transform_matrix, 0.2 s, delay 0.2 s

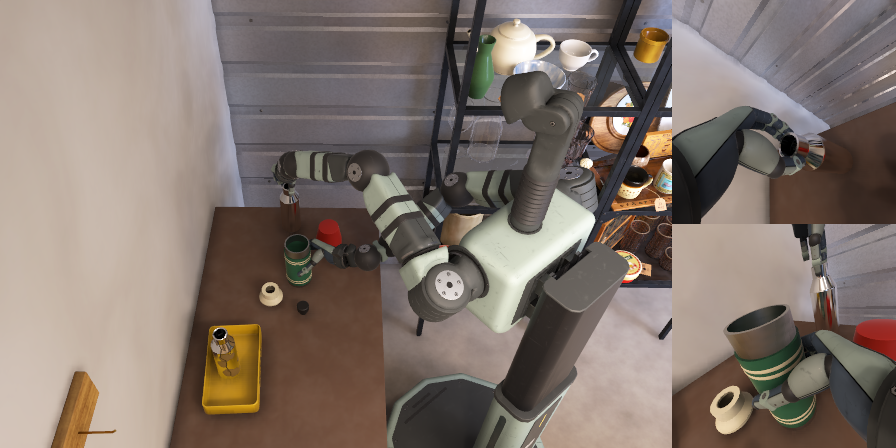R 524 245 73, 30 86 -41, 94 -33 1, 68, tips 13 -2 105, 18 82 107, 4 75 107, -10 76 103. L 686 146 166, 0 -1 -100, -96 29 0, 28, tips 13 -17 104, 20 -58 105, 5 -57 105, -9 -34 54. Base. Camera -346 823 1425, 51 -42 -76, -64 -77 0
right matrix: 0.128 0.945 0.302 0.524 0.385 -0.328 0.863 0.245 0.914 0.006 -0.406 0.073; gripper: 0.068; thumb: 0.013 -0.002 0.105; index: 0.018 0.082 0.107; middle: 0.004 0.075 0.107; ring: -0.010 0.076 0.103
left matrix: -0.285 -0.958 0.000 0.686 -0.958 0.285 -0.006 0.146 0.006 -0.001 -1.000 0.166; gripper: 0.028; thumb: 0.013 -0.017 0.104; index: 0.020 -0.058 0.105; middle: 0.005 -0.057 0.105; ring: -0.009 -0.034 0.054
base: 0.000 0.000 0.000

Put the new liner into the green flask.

right matrix: 0.130 0.945 0.301 0.524 0.387 -0.328 0.862 0.245 0.913 0.004 -0.409 0.073; gripper: 0.053; thumb: 0.013 0.025 0.106; index: 0.018 0.071 0.108; middle: 0.004 0.063 0.106; ring: -0.010 0.070 0.103
left matrix: -0.281 -0.960 -0.001 0.683 -0.960 0.281 -0.006 0.148 0.006 -0.001 -1.000 0.206; gripper: 0.013; thumb: 0.014 -0.034 0.101; index: 0.019 -0.049 0.103; middle: 0.005 -0.050 0.103; ring: -0.009 -0.034 0.051
